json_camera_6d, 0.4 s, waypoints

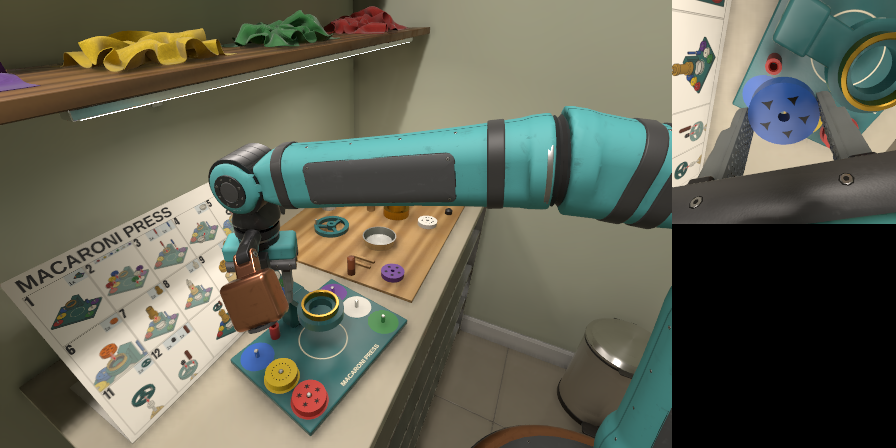R -116 126 604, 4 85 53, 100 -5 0, 55. Camera 559, -4 -85 -52
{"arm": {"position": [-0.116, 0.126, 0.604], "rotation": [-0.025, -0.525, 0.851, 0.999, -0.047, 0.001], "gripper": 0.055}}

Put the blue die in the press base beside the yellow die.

{"arm": {"position": [-0.148, 0.211, 0.620], "rotation": [-0.167, -0.511, 0.843, 0.985, -0.116, 0.125], "gripper": 0.045}}
